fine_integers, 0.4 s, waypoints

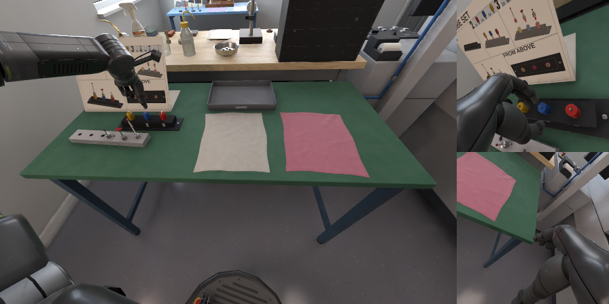R 375 -405 1013, 0 0 -100, 100 0 0, 96, tips 15 -12 123, 21 106 124, 4 106 125, -13 107 122, -28 104 102. L 574 503 945, 0 0 -100, -68 -73 0, 28, tips 15 -26 124, 24 -70 125, 6 -69 125, -10 -40 66, -21 -39 59. Base. Camera 132 23 1295, 62 22 -75, 29 -96 -4
37500,-40452,101311,-22197,-22201,-51,9600,1496,-1204,12306,2111,10565,12424,395,10632,12533,-1254,10668,12163,-2815,10435,10223,57388,50316,94508,29228,-11507,26,2839,1509,-2584,12411,2355,-6951,12496,628,-6895,12487,-987,-4037,6588,-2120,-3917,5919,0,0,0

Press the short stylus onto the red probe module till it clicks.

37353,-40296,101437,-22215,-22213,-25,9600,1492,-1200,12307,2112,10562,12425,393,10631,12533,-1256,10666,12164,-2816,10434,10224,46029,62613,92197,27159,-15723,-31,2882,1511,-2504,12408,2354,-6845,12496,630,-6849,12516,-961,-4043,6632,-2094,-3925,5932,-1,5,-2
